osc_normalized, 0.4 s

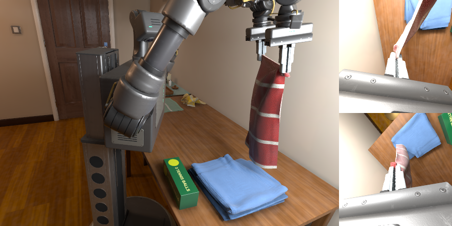R 528 -118 1252, 21 0 -98, -98 -3 -21, 3. L 529 116 1251, 21 0 -98, -96 -17 -21, 3. Base. Camera 234 -759 1353, -7 91 -41, 99 11 6

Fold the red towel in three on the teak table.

[-0.004, -0.007, -0.004, 0.000, 0.000, 0.000, 1.00, 0.000, -0.001, -0.004, 0.000, 0.000, 0.000, 0.98, -0.328, 0.038, -0.377]
